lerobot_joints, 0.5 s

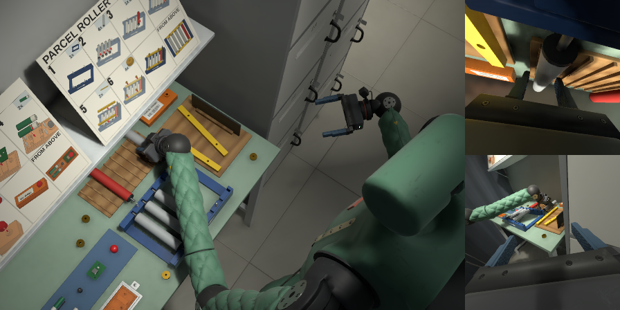R joints -24 -1 39 123 -87 86 -75, 422 -386 197, 64 75 -19, 76 -65 -2, 110. L joints 19 6 -36 85 -14 -64 -134, 840 18 32, 68 7 -73, -10 99 0, 50. Torso joints 934. Base. Camera 129 505 1742, 25 -35 -90, -75 -66 5
{"right_j1.pos": -23.8, "right_j2.pos": -0.7, "right_j3.pos": 39.3, "right_j4.pos": 123.2, "right_j5.pos": -87.5, "right_j6.pos": 85.7, "right_j7.pos": -74.7, "right_grip.pos": 100, "left_j1.pos": 19.2, "left_j2.pos": 6.3, "left_j3.pos": -35.6, "left_j4.pos": 84.6, "left_j5.pos": -13.8, "left_j6.pos": -64.1, "left_j7.pos": -133.9, "left_grip.pos": 46, "t1.pos": 934.0, "forward.pos": 0.0, "left.pos": 0.0, "turn_left.pos": 0.0}

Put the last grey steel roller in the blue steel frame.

{"right_j1.pos": -23.8, "right_j2.pos": -0.7, "right_j3.pos": 39.3, "right_j4.pos": 123.2, "right_j5.pos": -87.5, "right_j6.pos": 85.7, "right_j7.pos": -74.6, "right_grip.pos": 100, "left_j1.pos": 19.3, "left_j2.pos": 6.3, "left_j3.pos": -35.6, "left_j4.pos": 84.5, "left_j5.pos": -13.7, "left_j6.pos": -64.3, "left_j7.pos": -134.0, "left_grip.pos": 0, "t1.pos": 934.0, "forward.pos": 0.0, "left.pos": -0.1, "turn_left.pos": 0.0}
